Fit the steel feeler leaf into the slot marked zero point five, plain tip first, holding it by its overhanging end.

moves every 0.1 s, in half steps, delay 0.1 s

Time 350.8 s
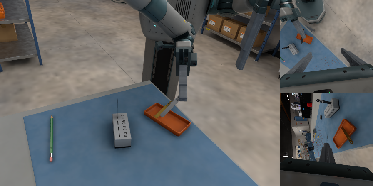C537 R538595367491545411530586541000e478517403 L576554343500600500599500485128e640502398

R440480481515522462500e390502515
R440480481514524461500e391500519
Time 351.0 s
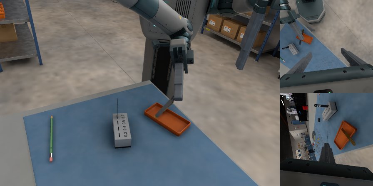C537 R533594366491550414542580542000e469518404 L576554343500600500599500485128e640502398

R440480481515524460500
R443480482515524460500
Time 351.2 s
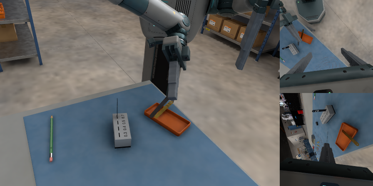C537 R528592364491555417554573542000e460517406 L576554343500600500599500485128e640502398

R442478480515524460500
R440478481514522461500
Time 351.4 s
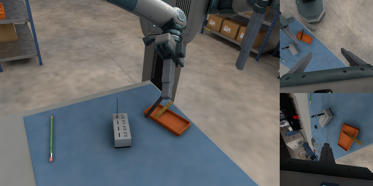C537 R524591363491558419562566541000e451518408 L576555343500600500599500485128e640502398

R440478481514522461500
R443478482514522461500
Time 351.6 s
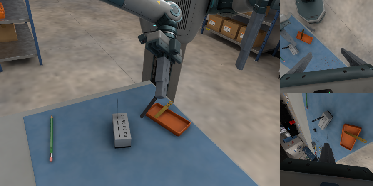C537 R520589361493563422572557540000e442519411 L576554343500600500599500485128e640502398

R443478482515524460500e411512544
R444478481515524460500
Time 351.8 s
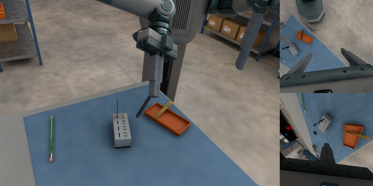C537 R515588359495567426580547537000e435520415 L576554343500600500599500485128e640502398

R444476481515524460500
R444476481514524461500
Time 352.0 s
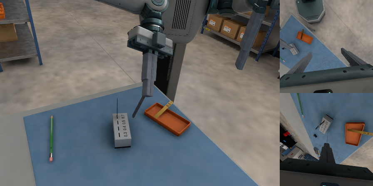C537 R509586357499571430589532532000e428521419 L576554343500600500599500485128e640502398

R443478482514524461500
R443482482514522461500
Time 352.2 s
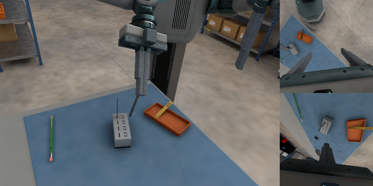C537 R504584355503574433594521526000e421523423 L576554343500600500599500485128e640502398

R438496482513520464500
R437510484511518470500
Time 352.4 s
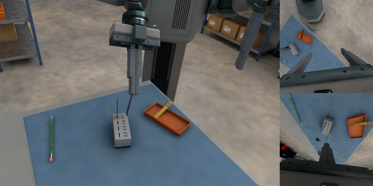C537 R501583354506576435597512522000e416525427 L576554343500600500599500485128e640502398

R446522489508512480500
R461524493
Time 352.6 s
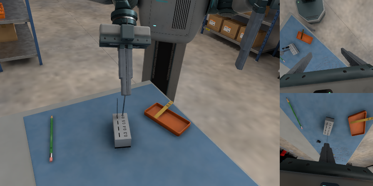C537 R494585352510577437599501517000e411529430 L576554343500600500599500485128e640502398

R479518498
hold
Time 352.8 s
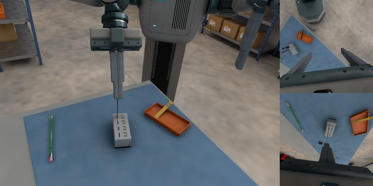C537 R492587352511578438599499516000e409530432 L576554343500600500599500485128e640502398

hold
hold
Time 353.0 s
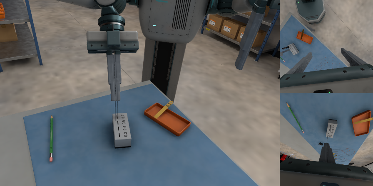C537 R491587352510578438599499516000e409531432 L576554343500600500599500485128e640502398

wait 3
R504496502
Re505494497
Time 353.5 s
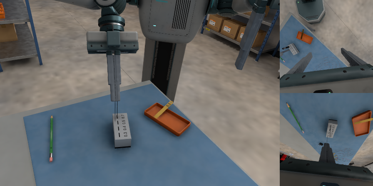C537 R492587352510578438599499516000e409531432 L576554343500600500599500485128e640502398

hold
hold
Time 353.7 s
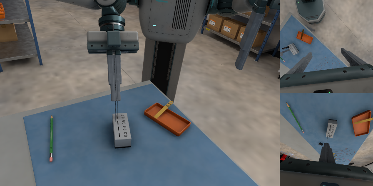C537 R492587352510578438599500516000e409530432 L576554343500600500599500485128e640502398

hold
R505502504
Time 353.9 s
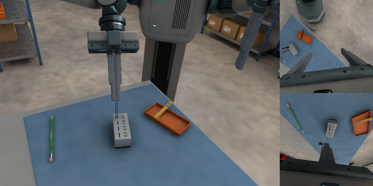C537 R492587352510578438599499516000e409530432 L576554343500600500599500485128e640502398

R509506506
R512506506
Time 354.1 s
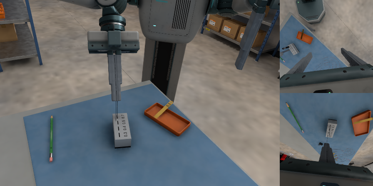C537 R493588352510578438599499516000e409530431 L576554343500600500599500485128e640502398

R509504506
R505502504
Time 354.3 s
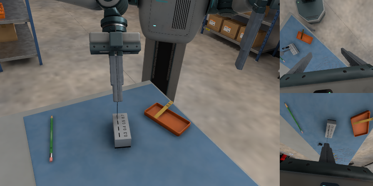C537 R493588352510578438599499516000e410530431 L576554343500600500599500485128e640502398

hold
hold
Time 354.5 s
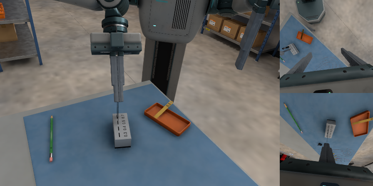C537 R494589352510578438599499516000e410531431 L576554343500600500599500485128e640502398

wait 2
R500500503
R500502503
R500504503
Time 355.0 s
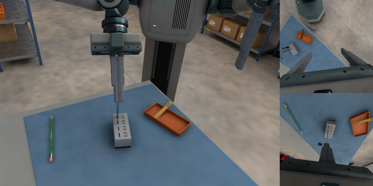C537 R494589352510578438599499516000e410531431 L576554343500600500599500485128e640502398

R501506502
R501506502
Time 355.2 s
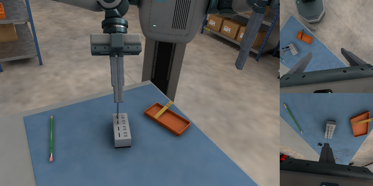C537 R494589352510578438599499516000e410531431 L576554343500600500599500485128e640502398

hold
hold
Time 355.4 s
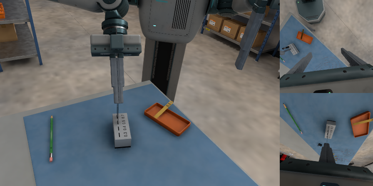C537 R494590352510578438599500516000e410531430 L576554343500600500599500485128e640502398

hold
R500504503
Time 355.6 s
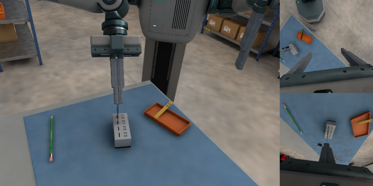C537 R494590352510578438599500516000e410532430 L576554343500600500599500485128e640502398

R500510503
R500516503
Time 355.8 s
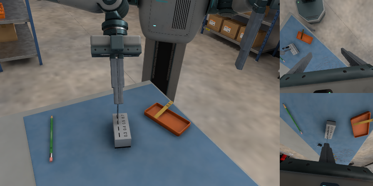C537 R494591352510578438599500516000e410532430 L576554343500600500599500485128e640502398

R501520502
R501522502
